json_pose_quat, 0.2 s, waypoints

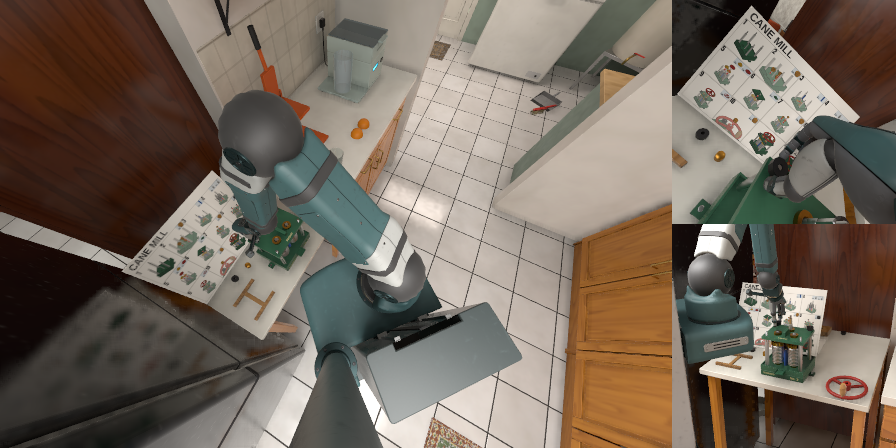R 395 327 185, 0 0 -100, 74 67 0, 18, tips 16 24 125, 15 71 125, 7 43 74. Base. Camera -2 151 929, 41 -15 -90, -35 -94 0
{"arm": {"position": [0.395, 0.327, 0.185], "rotation": [0.000, -0.403, -0.915, 0.000], "gripper": 0.018, "thumb": [0.016, 0.024, 0.125], "index": [0.015, 0.071, 0.125], "middle": [0.007, 0.043, 0.074]}, "base": [0.000, 0.000, 0.000]}

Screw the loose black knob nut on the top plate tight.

{"arm": {"position": [0.395, 0.327, 0.186], "rotation": [-0.001, -0.403, -0.915, 0.000], "gripper": 0.014, "thumb": [-0.001, 0.029, 0.125], "index": [0.030, 0.066, 0.125]}, "base": [0.001, 0.000, 0.000]}
